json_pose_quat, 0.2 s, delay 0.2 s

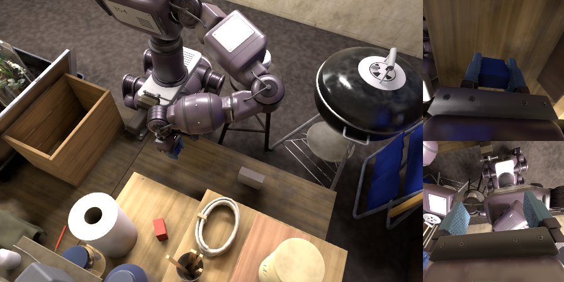R 382 74 633, 0 0 -100, 0 -100 0, 94. L 537 329 75, 0 27 -96, 100 0 0, 39. Camera 948 637 995, -47 -19 -86, -42 91 2
{"right": {"position": [0.382, 0.074, 0.633], "rotation": [0.000, -1.000, 0.000, 0.001], "gripper": 0.094}, "left": {"position": [0.537, 0.329, 0.075], "rotation": [0.094, -0.700, -0.701, -0.097], "gripper": 0.039}}

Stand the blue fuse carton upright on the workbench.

{"left": {"position": [0.506, 0.315, 0.042], "rotation": [0.094, -0.706, -0.696, -0.093], "gripper": 0.030}}
